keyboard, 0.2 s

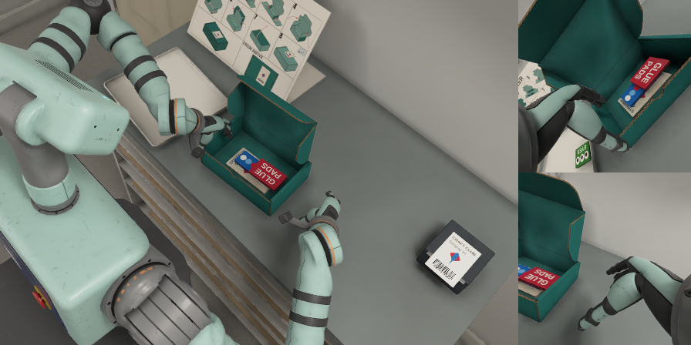R 163 985 524, -26 85 45, 71 -15 69, 61, tips 13 -10 103, 13 89 104, 5 37 62. L -68 1007 709, 1 100 0, -73 0 -69, 73, tips 13 4 104, 18 -82 106, 4 -82 105. Base. Camera 1110, 3 85 53, 100 -4 0

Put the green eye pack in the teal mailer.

L> a32 f1 w33 e1
